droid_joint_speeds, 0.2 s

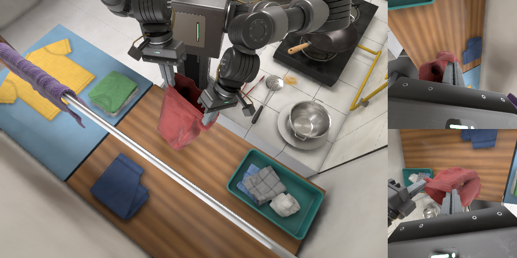R joints 148 -5 -102 77 -70 41 11, 486 69 1179, 34 19 -92, -14 -96 -25, 2. L joints 143 33 -113 100 -64 31 26, 551 195 1110, 34 -26 -90, 59 -69 42, 2. Torso joints 577. Base. Camera 841 224 1751, -37 -9 -93, -22 98 -1

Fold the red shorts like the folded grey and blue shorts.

[0.00, 0.01, 0.00, 0.00, 0.00, 0.01, 0.01, 1.00, 0.01, 0.01, 0.03, 0.00, 0.01, 0.02, 0.01, 1.00, 0.000, 0.000, 0.000, 0.00]
